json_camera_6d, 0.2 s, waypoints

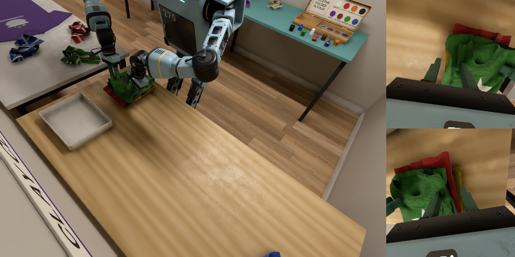R -434 -292 1146, -1 78 63, -75 -42 51, 44. L -301 -194 1082, -32 53 79, -67 -71 21, 44. Base. Camera 844, 10 -62 -78
{"right": {"position": [-0.434, -0.292, 1.146], "rotation": [-0.665, 0.465, -0.584, -0.747, -0.422, 0.514], "gripper": 0.044}, "left": {"position": [-0.301, -0.194, 1.082], "rotation": [-0.673, 0.460, -0.579, -0.669, -0.713, 0.212], "gripper": 0.044}, "base": [0.000, 0.000, 0.000]}

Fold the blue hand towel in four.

{"right": {"position": [-0.440, -0.300, 1.145], "rotation": [-0.665, 0.465, -0.584, -0.747, -0.422, 0.514], "gripper": 0.044}, "left": {"position": [-0.295, -0.193, 1.074], "rotation": [-0.672, 0.462, -0.578, -0.670, -0.712, 0.211], "gripper": 0.044}, "base": [0.000, 0.000, 0.000]}
